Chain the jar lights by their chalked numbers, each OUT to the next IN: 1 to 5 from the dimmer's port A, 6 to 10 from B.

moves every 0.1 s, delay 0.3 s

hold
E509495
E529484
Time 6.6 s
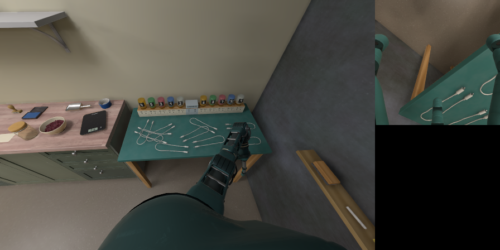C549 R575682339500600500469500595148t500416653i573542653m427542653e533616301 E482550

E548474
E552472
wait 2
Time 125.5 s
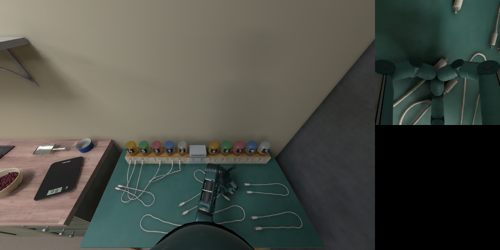C542 R563694325547581465481471406009t500486635i510506634m489506634e512645266 E517543

Rt500505500i496497500m503498501
hold
Rt500504500i496498500m503498501
Rt500503498i495497497m504498497
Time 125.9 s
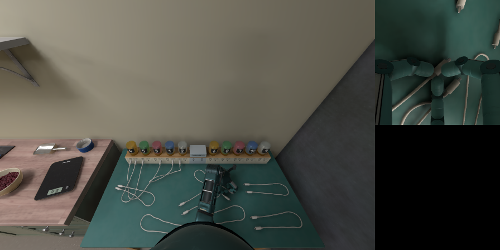C542 R564695325547581465482471406010t500487636i511507636m489506636e513645266 E517543

Rt500504498m505497497
Rt500504497i495497497
R500498499m505497497
R500493499t500505497i497498499m506496496
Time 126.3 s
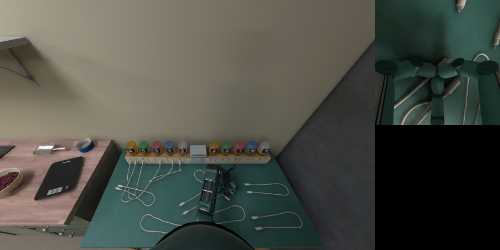C542 R564695325547581465482471406005t500488637i507504634m490506636e513645266 E517543

R501487500t500506496i497498498m507496495
R500482500i496498498m508496494
R500477500t500506496m508495494
R500476500t500507495i495497497m509495493
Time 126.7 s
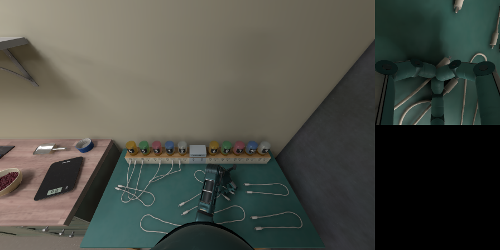C542 R563692325547581465482471406002t500489636i505503633m490506637e512645266 E517543

R500484501t500508495m510494493
Ri494496496m511494492
hold
Rt500510493i492496494m512493490
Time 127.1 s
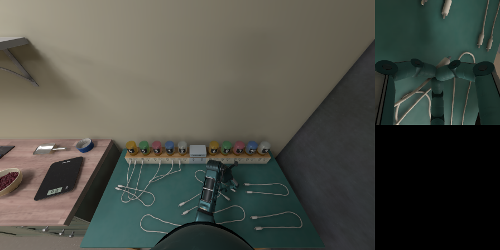C542 R563684325547581466482471406002t500489637i505503633m490506637e513645267 E517543

hold
R500499501500497500500i491495493m514492489
R500498503500494500500t500511492i490494492m514492488
R499496505500490500500
R497495507499487501500t500512491i489494491m516491487
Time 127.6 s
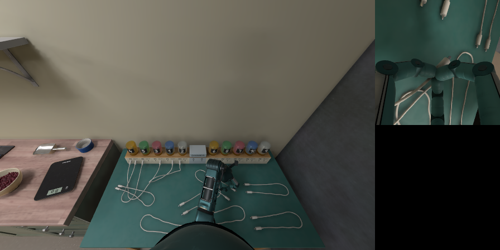C542 R563684325548581466483471406001t500490637i504503634m490505637e513645267 E517543

R496495508499483501500
R497495509500481501500t500513490i488493490m517490485
R497495509500480501500
R496495509500480501500t500514489i487492488m518490483
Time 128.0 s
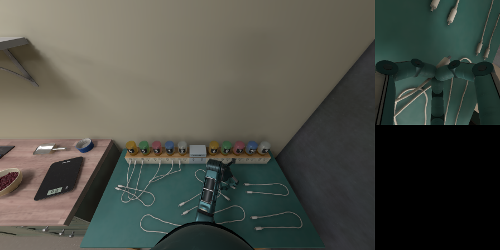C542 R562682329553581476504470405001t500490637i504502634m491505637e512646265 E517543

R496495510500480500500
R496496510500480500500t500515488i486492487m519489482
R495496509500480500500
R495496509500480500500t500516487i485491486m520488481
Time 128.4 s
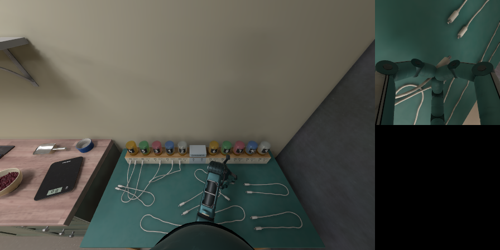C542 R561680333557582491528470409001t500490637i504502634m491505637e512646263 E517543

R496496509500480500500t500517487i484491485m521488480
R496497509500480500500t500517486m521488479
R495498509500480500500m521488480
R495498509500480500500
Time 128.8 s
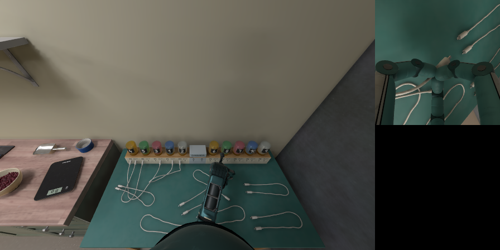C542 R559678337557582507553470421001t500490637i504502634m491505637e512647261 E517543

R495498509500480500500
R495498509501480500500t500518485i483490483m522487478
R495499508501480500500t500517487i484491485m521488480
R495499508501480500500
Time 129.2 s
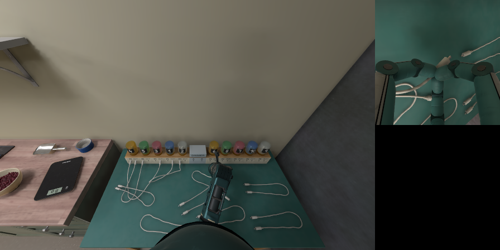C542 R557677341553581524573470439001t500490637i504502634m491505637e513647261 E517543

R495499508501480500500t500517486
R495500508501480500500
R495501508501480500500
R496502509502480499500
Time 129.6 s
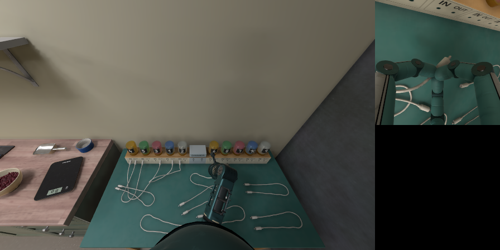C542 R554677346543581541589470466000t500490637i504502634m491505638e515646261 E517543

R496502509502480499500
R495504508502480500500
R495505509502480500500
R496507510502480499500
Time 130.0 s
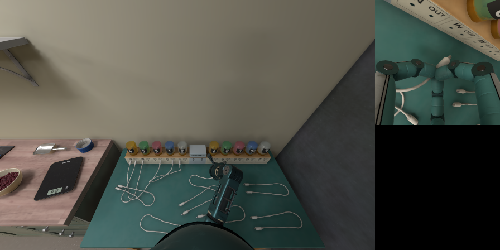C542 R552677349532579552595470489000t500490637i504502634m491505638e517645264 E517543

R496510511502480499500
R496512511502480500500
R497512510502483500500
R498512509502486499500
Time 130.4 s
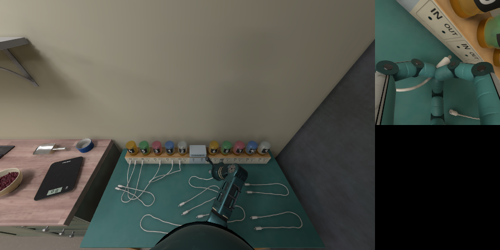C542 R550680354516577562594469515000t500490637i504502634m491505638e521644268 E517543

R498510508502490499500
R499508505501493500500
R499504503
hold
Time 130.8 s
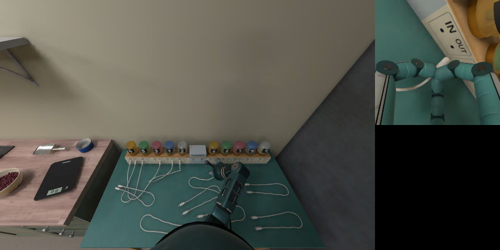C542 R548685358503575566588467534000t500490637i504502634m491505638e525642272 E517543

R500500500
Rm521488479
hold
hold
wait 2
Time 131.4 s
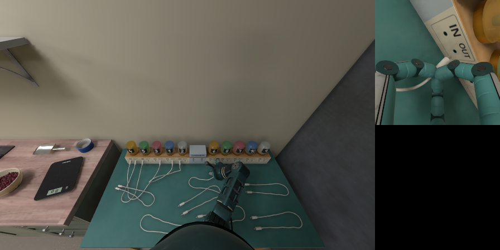C542 R548686358501575566587468536000t500490637i504502634m491505638e525641273 E517543

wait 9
R499499504498500499500
R499499508497500499500
R499499509497500499500
R500500507
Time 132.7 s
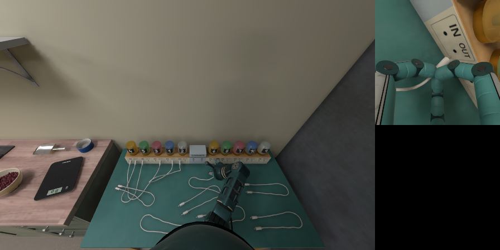C542 R548686359501576565587468536000t500490637i504502634m491505638e525641274 E517543

R500500506
R500499507
R500498510t500518485i483490483m523487478
R500499513t500520483i481489480m525486474
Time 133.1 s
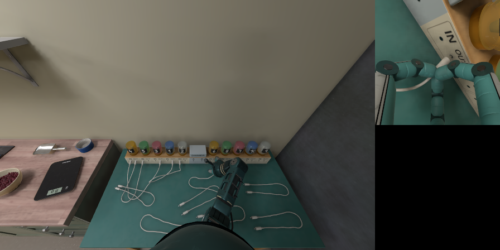C542 R548686362501578563587468537000t500490637i504502634m491505638e526639277 E517543

R500499514t500522481i479488477m527485471
R501498515t500523479i478487475m527484469
hold
Rt500523480
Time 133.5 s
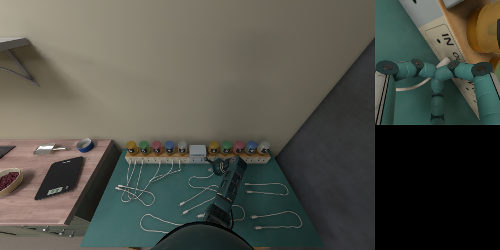C542 R548686365501578563587468537000t500490637i504502634m491505638e527638280 E517543

R500499507
R500499503
R500499502
hold
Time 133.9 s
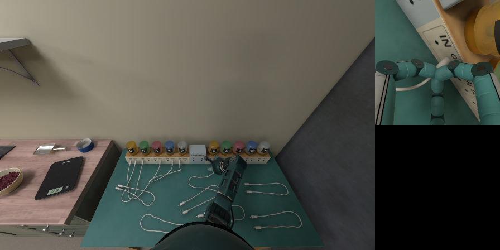C542 R548686365501578563587468537000t500490637i504502634m491505638e527638280 E517543

hold
R500499501t500522480i478488476
R500499500t500516485i485491484m521488478
R500499499t500502495i500500496m506497492
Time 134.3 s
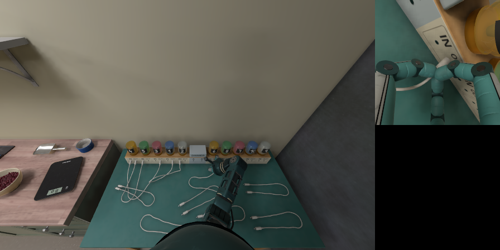C542 R548686364501578563587468537000t500490637i504502634m491505638e527638279 E517543

R500499497t500492499i511507502m494503498
R499498495t500491499i513507503m493504499
R499496493t500492501m492505501
R500493492m496503502
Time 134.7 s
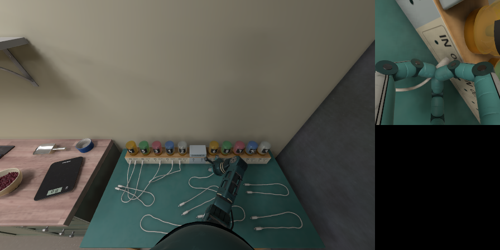C542 R548686363502577563587468537004t500488635i506504633m490506635e527639278 E517543

R500489491m498501501
R500485487
R499484484
R497489487500504499500
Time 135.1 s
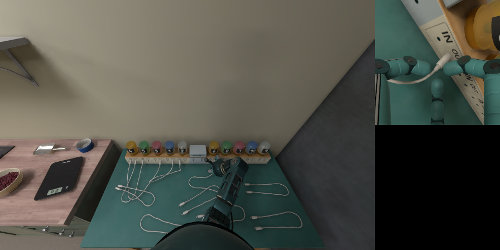C542 R548683360501577563587468537022t500480636i516509636m483510637e526640276 E517543

R495494493499509497500
R489498496497513495500
R485499495497516494500
R481499493498518494500
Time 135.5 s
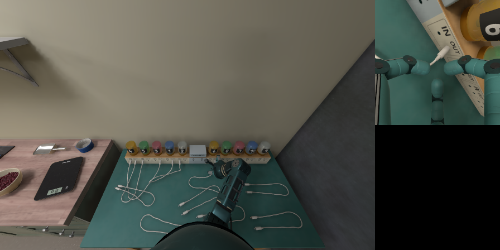C542 R547678355507578563589466532023t500480636i517510636m483510637e523642271 E517543

R481497491498517495500
R483496491498515496500
R486497493499513497500
R490499495499509497500
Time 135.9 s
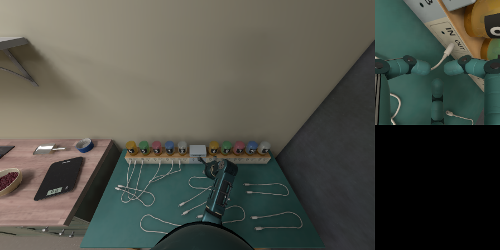C542 R541678352527579555591460512023t500480636i517510636m483510637e515645265 E517543

R493499496500506498500
R496499498500503499500
R499500499
hold
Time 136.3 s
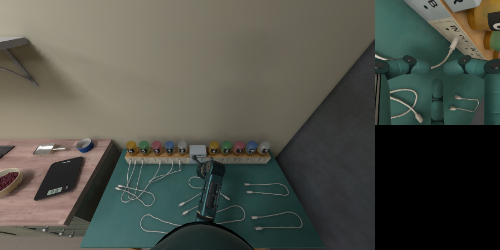C542 R537677350538578550590456499023t500480636i517510636m483510637e511646262 E517543

hold
R501500499500503500500
R502500497500506500500
R502501495500510501500
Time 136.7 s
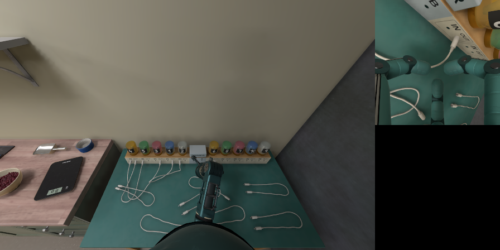C542 R536677349539578549590456499023t500480636i517510636m483510637e511647262 E517543

R503501493501513501500
R505501492501517501500
R506502490501519500500
R506502490501520500500
